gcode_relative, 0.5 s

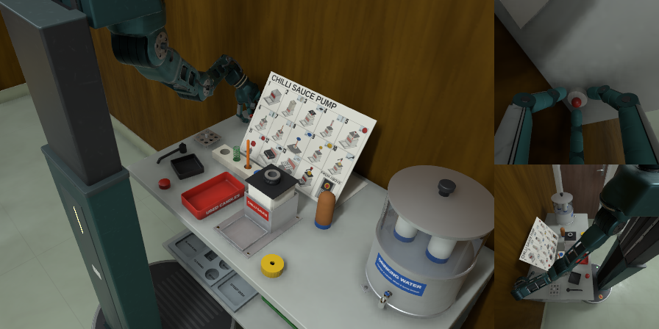R 612 178 20, 21 0 -98, -48 87 -10, 37, tips 0 -27 153, 23 13 152, -24 14 152. Base. Camera -382 -836 907, 54 56 -62, 72 -69 1

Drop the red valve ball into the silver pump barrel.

G91 G1 X0.0 Y0.0 Z0.0 A0.0 B0.0 C0.0 S7.5
M100 (thumb) 0.0 6.4 -1.7
M100 (index) -7.2 -4.7 -3.1
M100 (middle) 8.1 -4.6 -2.7
